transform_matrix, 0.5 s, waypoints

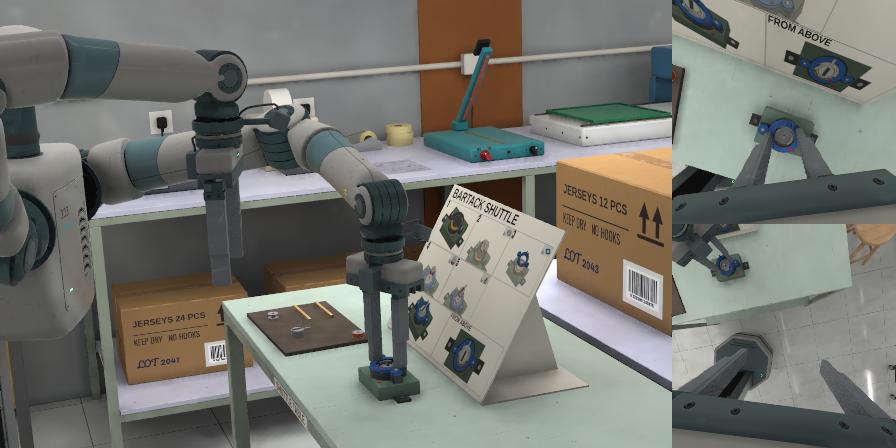R 437 -349 290, 0 0 -100, 0 -100 0, 128. L 653 -114 55, 0 0 -100, 74 -67 0, 42. Base. Camera 656 -1824 694, -4 97 -23, 100 3 -5
right matrix: 1.000 0.001 0.000 0.437 0.001 -1.000 0.003 -0.349 0.000 -0.003 -1.000 0.290; gripper: 0.128
left matrix: 0.668 0.744 0.001 0.653 0.744 -0.668 0.000 -0.114 0.001 0.001 -1.000 0.055; gripper: 0.042
base: 0.000 0.000 0.000

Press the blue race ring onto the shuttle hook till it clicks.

right matrix: 1.000 0.001 -0.003 0.440 0.001 -1.000 0.003 -0.350 -0.003 -0.003 -1.000 0.289
left matrix: 0.669 0.744 -0.003 0.653 0.744 -0.669 0.002 -0.113 0.000 -0.004 -1.000 0.052; gripper: 0.043
